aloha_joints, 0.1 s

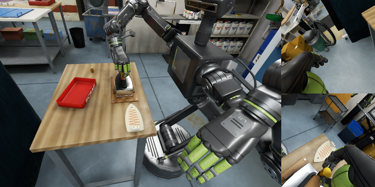R joints 131 27 -125 99 -20 53 114, 397 -23 1010, 0 0 -100, -28 96 0, 17, tips 16 31 124, 24 63 125, 6 63 125, -10 41 57, -21 41 52. L joints -25 77 84 120 87 -115 27, 270 479 1099, 1 0 -100, -97 -26 -1, 96, tips 15 12 123, 21 -106 124, 4 -106 125, -13 -107 122, -28 -104 102. Torso joints 336. Base. Camera 462 596 1406, -20 -73 -65, -98 20 6
[-0.433, 1.345, 1.473, 2.095, 1.512, -2.007, 0.468, 1.00, 0.015, 0.012, 0.123, 0.021, -0.106, 0.124, 0.004, -0.106, 0.125, -0.013, -0.107, 0.122, -0.028, -0.104, 0.102, 2.289, 0.463, -2.180, 1.729, -0.349, 0.934, 1.981, 0.18, 0.016, 0.031, 0.124, 0.024, 0.063, 0.125, 0.006, 0.063, 0.125, -0.010, 0.041, 0.057, -0.021, 0.041, 0.052, 0.336, 0.000, 0.000, 0.000]

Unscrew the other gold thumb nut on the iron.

[-0.433, 1.344, 1.473, 2.094, 1.512, -2.007, 0.466, 1.00, 0.015, 0.012, 0.123, 0.021, -0.106, 0.124, 0.004, -0.106, 0.125, -0.013, -0.107, 0.122, -0.028, -0.104, 0.102, 2.190, 0.414, -2.090, 1.596, -0.356, 1.153, 1.768, 0.03, 0.017, 0.052, 0.116, 0.022, 0.052, 0.122, 0.006, 0.052, 0.120, -0.010, 0.042, 0.057, -0.021, 0.040, 0.052, 0.336, 0.000, 0.000, 0.000]
